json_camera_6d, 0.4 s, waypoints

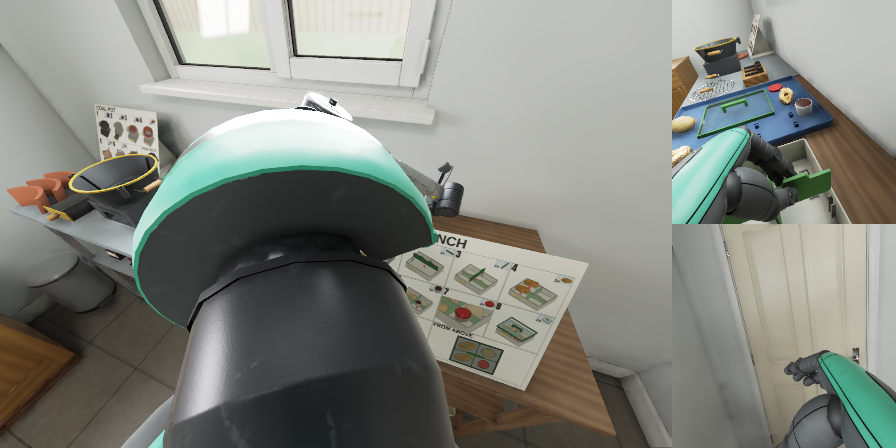R 490 160 -54, 58 4 81, 80 13 -58, 96, tips 15 -12 123, 21 106 124, 4 106 125, -13 107 122, -28 104 102. L 182 -35 721, 7 33 94, 94 29 -17, 0, tips 15 -39 125, 24 -54 126, 6 -54 126, -9 -41 59, -21 -41 54. Base. Head 79 44. Camera 1459, -1 -72 -70
{"right": {"position": [0.490, 0.160, -0.054], "rotation": [0.129, -0.990, -0.048, 0.804, 0.133, -0.579], "gripper": 0.096, "thumb": [0.015, -0.012, 0.123], "index": [0.021, 0.106, 0.124], "middle": [0.004, 0.106, 0.125], "ring": [-0.013, 0.107, 0.122], "little": [-0.028, 0.104, 0.102]}, "left": {"position": [0.182, -0.035, 0.721], "rotation": [0.329, -0.899, 0.288, 0.942, 0.289, -0.173], "gripper": 0.000, "thumb": [0.015, -0.039, 0.125], "index": [0.024, -0.054, 0.126], "middle": [0.006, -0.054, 0.126], "ring": [-0.009, -0.041, 0.059], "little": [-0.021, -0.041, 0.054]}, "base": [0.000, 0.000, 0.000], "head": [1.376, 0.768]}

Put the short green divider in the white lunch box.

{"right": {"position": [0.489, 0.160, -0.054], "rotation": [0.128, -0.991, -0.049, 0.804, 0.133, -0.579], "gripper": 0.096, "thumb": [0.015, -0.012, 0.123], "index": [0.021, 0.106, 0.124], "middle": [0.004, 0.106, 0.125], "ring": [-0.013, 0.107, 0.122], "little": [-0.028, 0.104, 0.102]}, "left": {"position": [0.185, -0.032, 0.721], "rotation": [0.330, -0.899, 0.288, 0.941, 0.289, -0.177], "gripper": 0.000, "thumb": [0.016, -0.048, 0.122], "index": [0.023, -0.050, 0.125], "middle": [0.006, -0.050, 0.124], "ring": [-0.010, -0.041, 0.059], "little": [-0.021, -0.041, 0.054]}, "base": [0.000, 0.000, 0.000], "head": [1.376, 0.768]}
